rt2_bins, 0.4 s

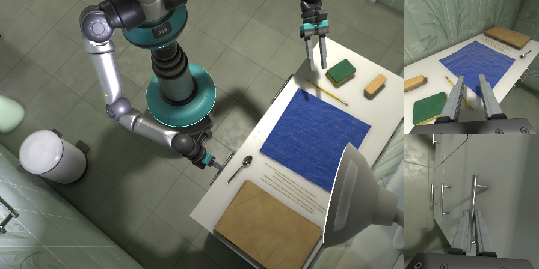R 525 -22 72, 43 40 -81, 74 35 57, 11. L 428 391 337, 82 -27 -51, -26 -96 11, 30. Camera 794 -117 1349, -32 7 -95, 45 89 -9

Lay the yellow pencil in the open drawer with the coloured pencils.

0 87 109 129 128 128 128 255 135 136 101 133 156 170 160
